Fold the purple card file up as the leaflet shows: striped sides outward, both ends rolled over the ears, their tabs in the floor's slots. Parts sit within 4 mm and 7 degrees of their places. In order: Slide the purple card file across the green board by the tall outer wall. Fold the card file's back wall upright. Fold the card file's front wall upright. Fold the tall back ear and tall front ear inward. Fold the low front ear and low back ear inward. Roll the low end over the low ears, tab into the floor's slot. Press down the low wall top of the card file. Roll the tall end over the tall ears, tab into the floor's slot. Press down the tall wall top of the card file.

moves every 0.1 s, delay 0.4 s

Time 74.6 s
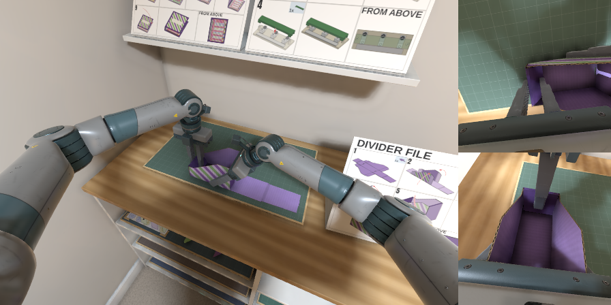C543 R491656386439575526540500592092e593607309 L471651395500600500592500460024e406582338 E510543

hold
hold
L499499499
hold
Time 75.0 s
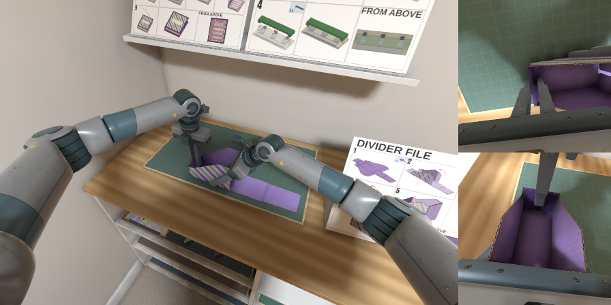C543 R491656386439575526540500592092e593607309 L469652396500600500592500460015e406582338 E510543

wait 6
L501499499500500501497
hold
hold
hold
hold
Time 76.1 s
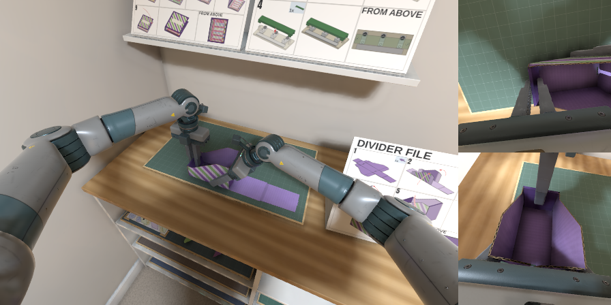C543 R491656386439575526540500592092e594607309 L468652396501600500592499460014e405581338 E510543

hold
L500499499500500500496
L500499499500500500505
hold
